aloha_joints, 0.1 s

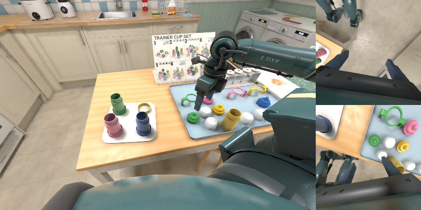R joints 99 93 -94 128 -87 94 23, 309 -380 181, 0 1 -100, 22 -98 -1, 76. L joints 21 110 15 122 -53 108 -143, 262 361 372, 0 0 -100, 0 100 0, 110. Torso joints 341. Base. Head -32 45. Camera 98 -43 521, 60 -37 -71, -53 -85 0
[0.368, 1.917, 0.255, 2.137, -0.924, 1.887, -2.489, 1.00, 1.737, 1.620, -1.645, 2.239, -1.511, 1.646, 0.400, 0.69, 0.341, 0.000, 0.000, 0.000, -0.554, 0.787]

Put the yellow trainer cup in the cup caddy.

[0.368, 1.917, 0.255, 2.137, -0.924, 1.887, -2.489, 1.00, 1.715, 1.818, -1.613, 2.196, -1.525, 1.673, 0.386, 0.69, 0.341, 0.000, 0.000, 0.000, -0.554, 0.787]
